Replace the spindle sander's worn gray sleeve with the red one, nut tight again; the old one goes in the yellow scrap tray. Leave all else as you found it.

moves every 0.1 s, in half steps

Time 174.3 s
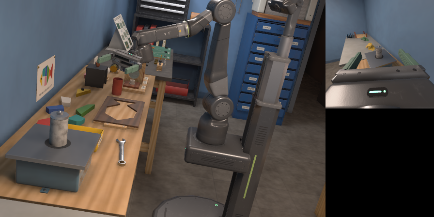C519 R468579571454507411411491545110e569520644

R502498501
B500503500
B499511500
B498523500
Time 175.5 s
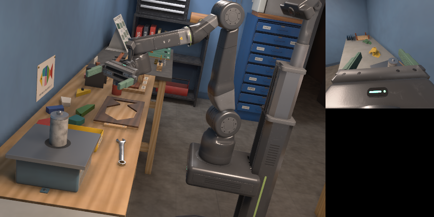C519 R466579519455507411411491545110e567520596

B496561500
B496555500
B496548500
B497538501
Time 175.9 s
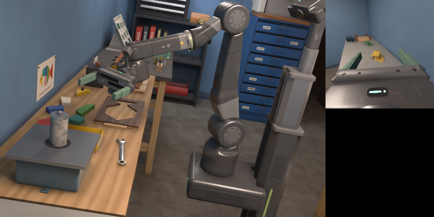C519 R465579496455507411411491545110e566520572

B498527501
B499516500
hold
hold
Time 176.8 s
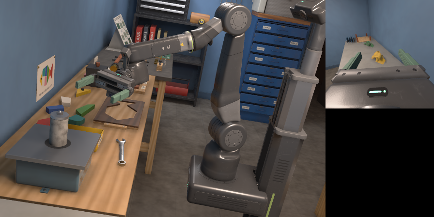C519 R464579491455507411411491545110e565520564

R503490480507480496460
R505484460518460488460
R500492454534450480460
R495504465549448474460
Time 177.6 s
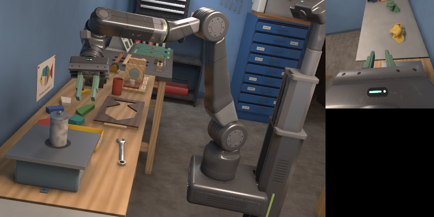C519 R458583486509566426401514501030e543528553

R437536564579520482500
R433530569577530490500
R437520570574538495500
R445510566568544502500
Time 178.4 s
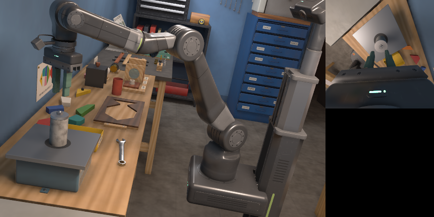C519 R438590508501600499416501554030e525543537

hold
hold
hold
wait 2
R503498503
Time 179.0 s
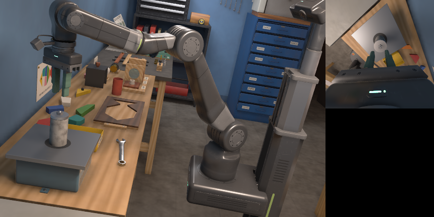C519 R437590508500600500416500555030e525543537

R505496505
hold
hold
hold
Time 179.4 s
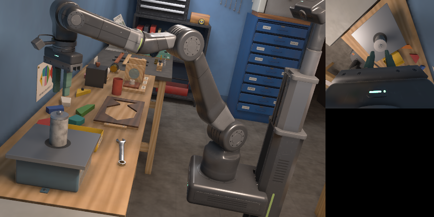C519 R438589509500600500416500555030e525542537

R503520503
R503540505
R502550507
R502550507
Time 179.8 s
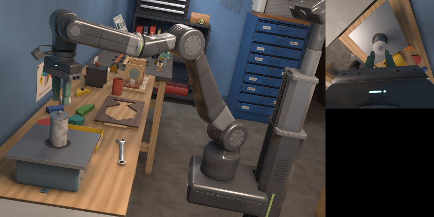C519 R438597509500600500416500555030e526542538

R503542505
R503530503
R503522503
R503520503
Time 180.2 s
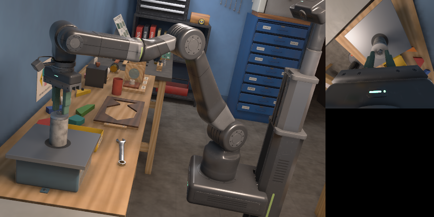C519 R438605510500600500416500555030e526541538

hold
R501502502
hold
R502498501499500502478
hold
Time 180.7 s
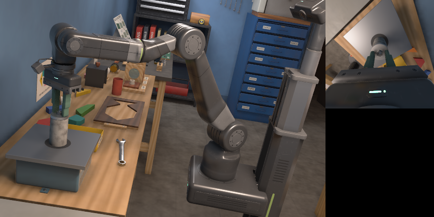C519 R438606510500600500416500555030e526541538

hold
hold
hold
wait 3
R502498501500456500500
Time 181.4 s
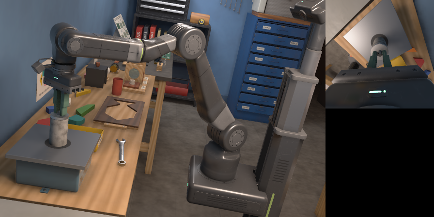C519 R438606510499600500415499552016e526541538

R502498501500412500500
R502498501500392500500
R502498499500392500500
R502500499500390500500
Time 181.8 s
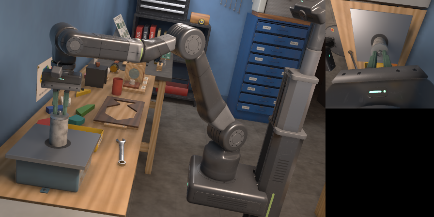C519 R438606510499600500401499488016e526541538

R502500499500390500500
R502500499500390500500
R502500499500390500500
R504500499502390501500
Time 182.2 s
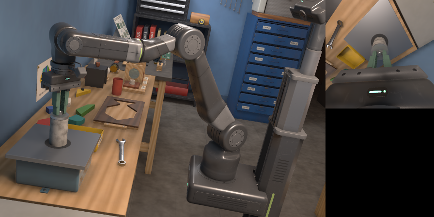C519 R437606509500600500448499415016e526542538

R504500499502392501500
R504500499500392500500
R504500501501390498500
R506500502501390498500
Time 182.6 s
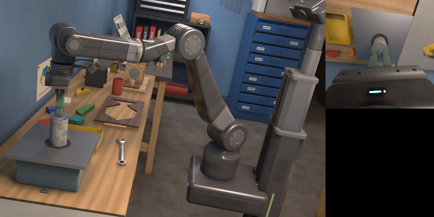C519 R437606509500600500525500403016e526542538

R506500502500390500500
R506500502500390500500
R506500502500390500500
R503500503502392501500
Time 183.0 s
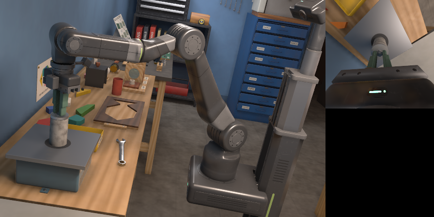C519 R437606509500600499587500450016e526542538

R503500503502392501500
R503500503502390501500
R503500503502390501500
R503500503502392501500
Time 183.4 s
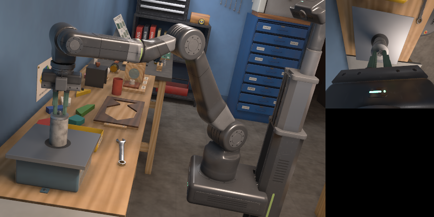C519 R438606509500600500598500518016e526542538

R501500504500392500500
R501500504500392500500
R501500504502392501500
R499500502502390501500
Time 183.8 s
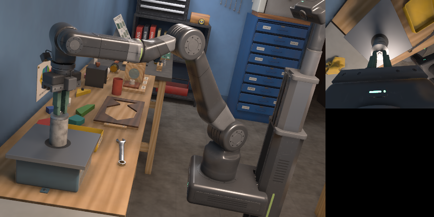C519 R438606509500600500548500588016e526542538

R499500502499390502500
R499500502499392502500
R499500502499400502510
R499500502499436502509
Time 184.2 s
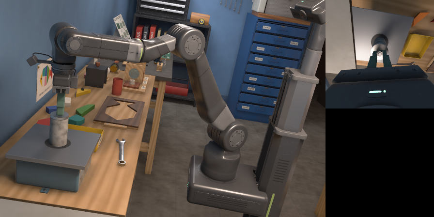C519 R438606509500600500483500598016e526542538

R499500502499474502500
hold
hold
hold
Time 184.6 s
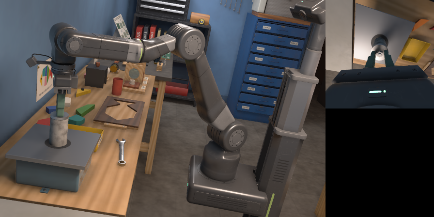C519 R438606509500600500471500596025e526542538

R502496501
hold
hold
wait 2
R501498502500546500500
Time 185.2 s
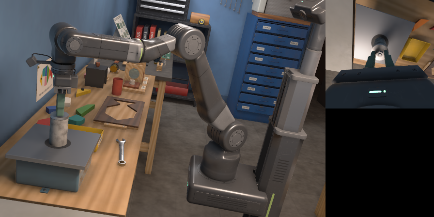C519 R438606509500600500472500596025e526542538

R501498502500590500500
R501498502500608500500
R504498501500610500500
R504498501500610500500
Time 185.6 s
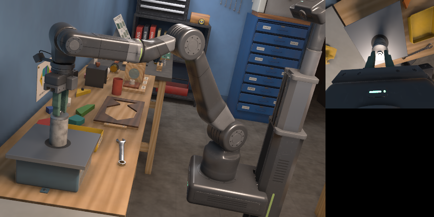C519 R437606509500600500532500595025e526542538

R504498501498610499500
R501498502498610499500
R501498502500610500500
R501498502500610500500
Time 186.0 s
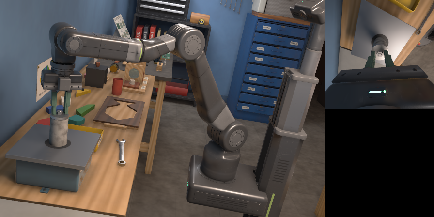C519 R438606509500600500594500533025e526542538

R502498501500610500500
R501498502500610500500
R504498501500610500500
R504498501500610500500
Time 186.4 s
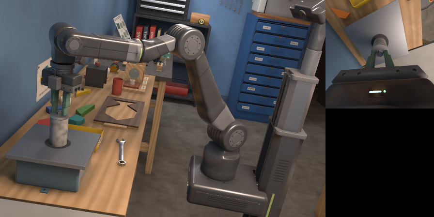C519 R437606509500600500593500464025e526542538

R502498501500610500500
R501498502500610500500
R501498502500610500500
R503498503498610499500
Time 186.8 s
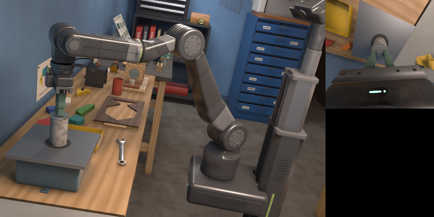C519 R438606509500600500529500404025e526542537

R501498502498608499500
R501498502500608500500
R502498501500610500500
R504498501500610500500
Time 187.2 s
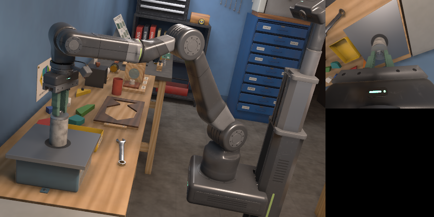C519 R437606509500600500451500413025e526542538

R503498503500610500500
R501498502500610500500
R502498501500610500500
R502498501499610502500
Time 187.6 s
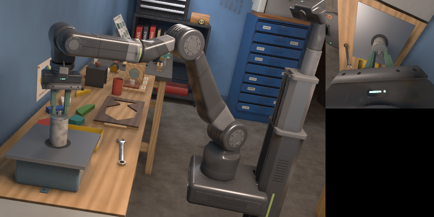C519 R437606509500600500403500475025e525542538

R504498501499602502500
R503496503500566500500
hold
hold
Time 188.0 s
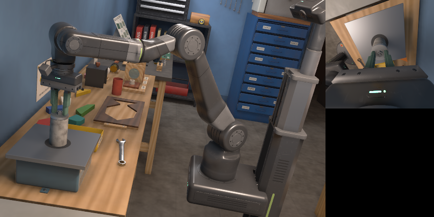C519 R438606509500600500403500524025e526542538

R502498501500500500482
hold
hold
hold
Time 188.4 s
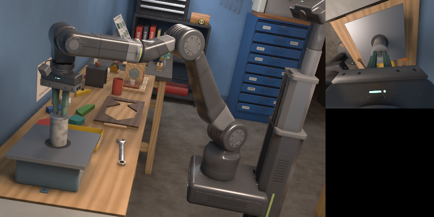C519 R438606509500600500403500524017e526542537

R501498502499492502500
R501498502499454502500
R501498502500414500500
R501498502500394500500
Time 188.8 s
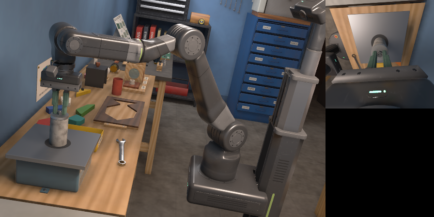C519 R438606509500600500400500492016e526542538

R501498502500392500500
R501498502500390500500
R501498502500390500500
R499498502500390500500
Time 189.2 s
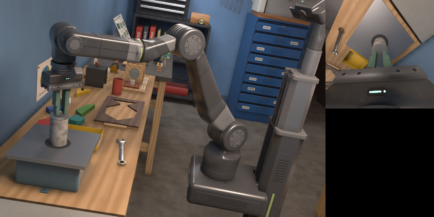C519 R438606509500600500436500423016e526542538

R499498502500390500500
R499498502500390500500
R499498502499390502500
R500498500499390502500
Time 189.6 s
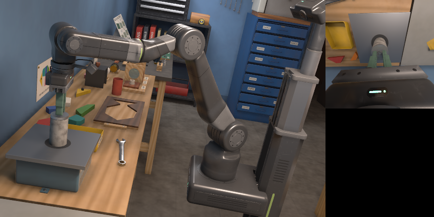C519 R438606509500600500511500401016e526542538

R500498500499390502500
R500498500499390502500
R500498500500390500500
R500498500500388500500
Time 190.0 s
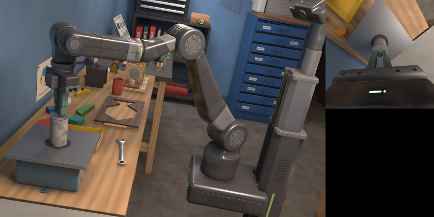C519 R438605509500600500573500431016e526542538

R501498498499388502500
R501498498498390501500
R501498498498390499500
R501498498500390500500
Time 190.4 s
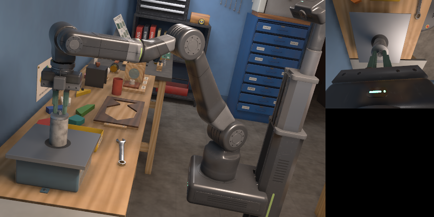C519 R438605510500600500599500515016e526542538

R502498499500390500500
R502498499498390499500
R502498499498390499500
R502498499500390500500
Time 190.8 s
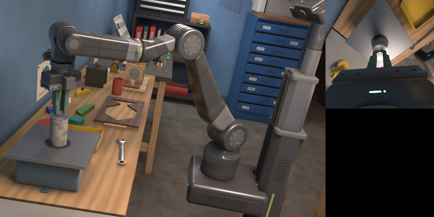C519 R437605509500600500558500582016e526542538

R502498499500390500500
R504498499498390499500
R504498499498396499510
R504498501500434500509
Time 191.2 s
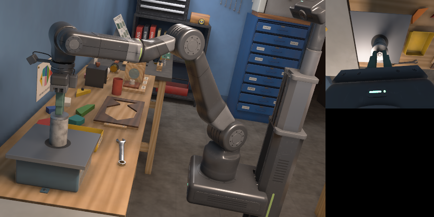C519 R437605509500600500491500600016e526542538

R504500501500474500500
hold
hold
hold
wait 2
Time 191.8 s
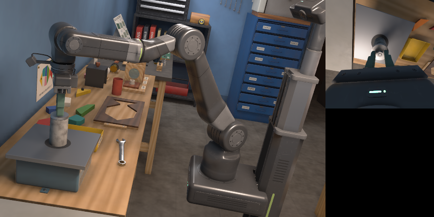C519 R438606509500600500471500596025e526542538

R502496501500546500500
R502496501500590500500
R501498502500608500500
R503498503499610502500
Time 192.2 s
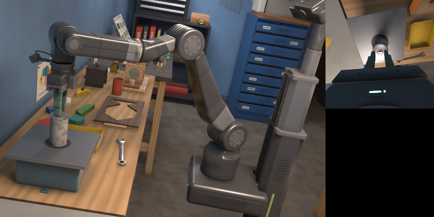C519 R437605509500600500522500597025e526542537

R503498503499610502500
R504498501500610500500
R502498501498610499500
R501498502498610499500
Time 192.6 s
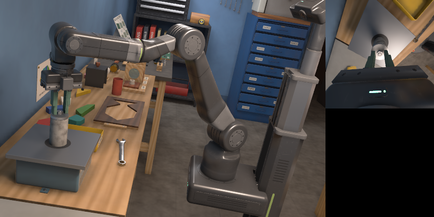C519 R438606509500600500586500551025e526542538

R501498502500610500500
R501498502500610500500
R502498501500610500500
R503498503500610500500
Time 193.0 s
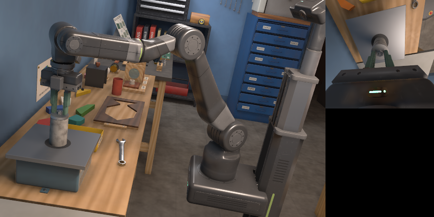C519 R437605509500600500599500483025e526542538

R503498503500610500500
R502498501500610500500
R502498501500610500500
R501498502500610500500
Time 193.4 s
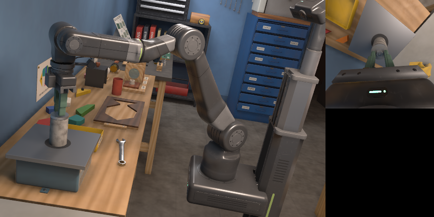C519 R437605509500600500547500412025e526542537

R503498503498610499500
R503498503498610499500
R503498503500610500500
R502498501500608500500
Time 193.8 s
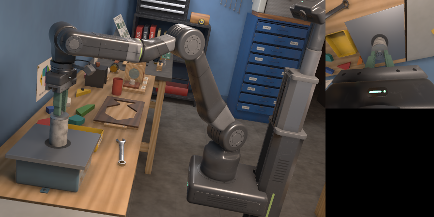C519 R438605509500600500469500405025e526542538

R502498501500608500500
R501498502500610500500
R501498502500610500500
R501498502499610502500
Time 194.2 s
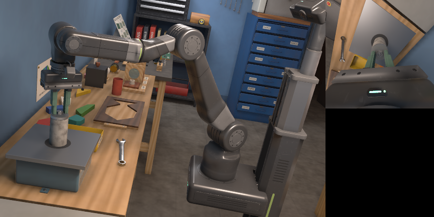C519 R437605509500600500410500456025e526542538

R504498501499610502500
R504498501500602500500
R501498502500566500500
R501498502
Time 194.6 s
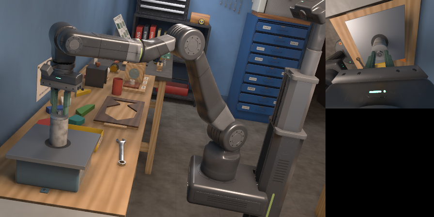C519 R437606509500600500402500522025e526542538

hold
R504498501500500500482
hold
hold
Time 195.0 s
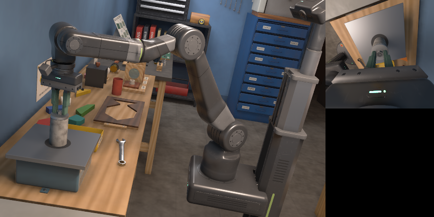C519 R438606509500600500403500524017e526542538

hold
R501498502500492500500
R501498502500454500500
R501498502500414500500
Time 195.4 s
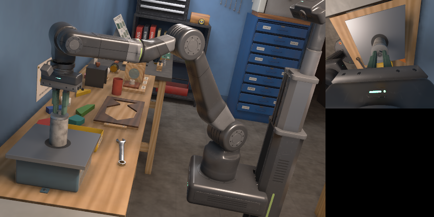C519 R438606509500600500401500510016e526542538

R501498502500396500500
R501498502500392500500
R501498502500390500500
R501498502500390500500
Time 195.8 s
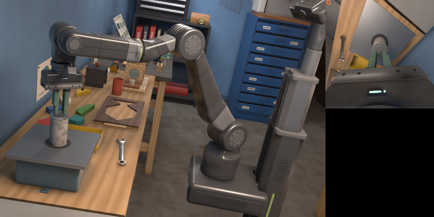C519 R438605509500600500422500437016e526542538

R501498502500390500500
R501498502500390500500
R501498502500390500500
R501498502500390500500
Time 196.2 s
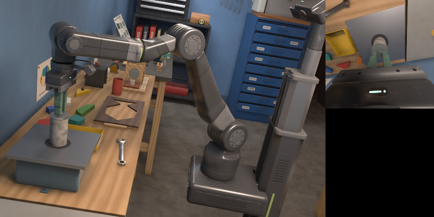C519 R438605509500600500491500400016e526542538

R502498501500390500500
R502498501500390500500
R502498501500390500500
R501498502500390500500
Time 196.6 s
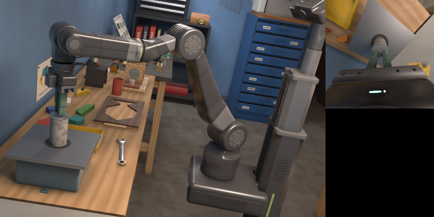C519 R438605509500600500566500425016e526542538

R501498502500390500500
R501498502500390500500
R501498502500390500500
R501498502500390500500
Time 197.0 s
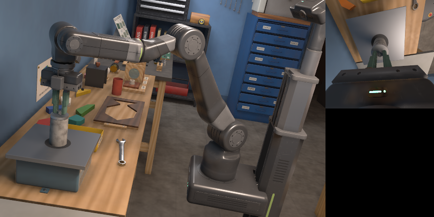C519 R438605509500600500600500496016e526542538

R502498501500390500500
R502498501500390500500
R502498501500390500500
R501498502500390500500
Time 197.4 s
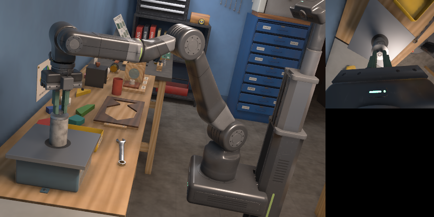C519 R438605509500600500579500561016e526542538

R501498502500390500500
R501498502500390500500
R502498501499390502500
R502498501499398502510
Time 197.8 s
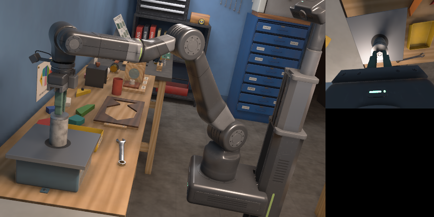C519 R438605509500600500510500599016e526542538

R502498501500434500509
hold
hold
hold
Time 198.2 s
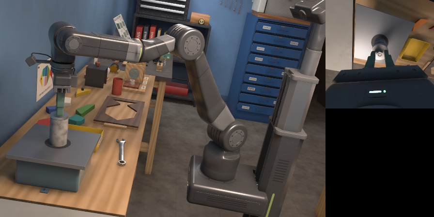C519 R437605509500600500472500596025e526542538

R503496503
hold
hold
hold
R501498502500544500500
